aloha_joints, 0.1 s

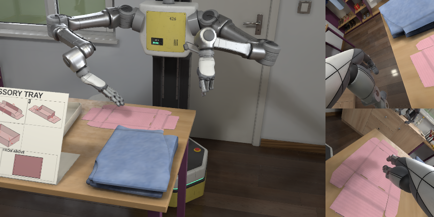R joints 70 63 -72 101 111 -56 -46, 621 -207 62, 0 -5 -100, 0 100 -5, 39, tips 30 104 101, 29 155 104, 5 165 111, -19 156 106. L joints 51 61 -43 130 58 -101 83, 575 250 146, -20 -6 -98, -94 -26 21, 29, tips 15 -19 122, 16 -82 124, 7 -47 81, -11 -43 72. Torso joints 658. Base. Camera 2023 365 716, -89 -18 -41, -20 98 1
[0.893, 1.073, -0.756, 2.261, 1.020, -1.761, 1.450, 0.28, 0.015, -0.019, 0.122, 0.016, -0.082, 0.124, 0.007, -0.047, 0.081, -0.011, -0.043, 0.072, 1.217, 1.103, -1.257, 1.771, 1.944, -0.981, -0.809, 0.38, 0.030, 0.104, 0.101, 0.029, 0.155, 0.104, 0.005, 0.165, 0.111, -0.019, 0.156, 0.106, 0.658, 0.000, 0.000, 0.000]

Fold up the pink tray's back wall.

[0.946, 0.975, -0.874, 2.279, 0.925, -1.782, 1.525, 0.28, 0.014, -0.019, 0.122, 0.017, -0.082, 0.124, 0.007, -0.047, 0.081, -0.011, -0.043, 0.071, 1.208, 1.099, -1.262, 1.768, 1.937, -0.972, -0.815, 0.38, 0.030, 0.104, 0.101, 0.029, 0.155, 0.104, 0.005, 0.165, 0.110, -0.020, 0.156, 0.106, 0.657, 0.000, 0.000, 0.000]
